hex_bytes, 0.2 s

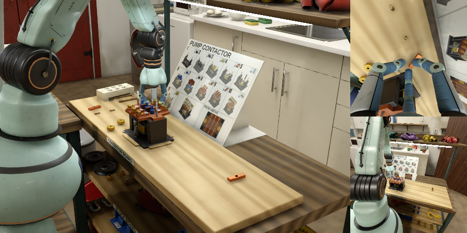R -75 518 1371, 0 100 0, 92 0 -40, 18, tips 0 -17 147, 15 8 147, -14 8 146. Base. Camera 589, 0 37 93, 100 0 0

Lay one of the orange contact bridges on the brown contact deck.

8077FD82F800800800DFE800800800800800800800800800800800800
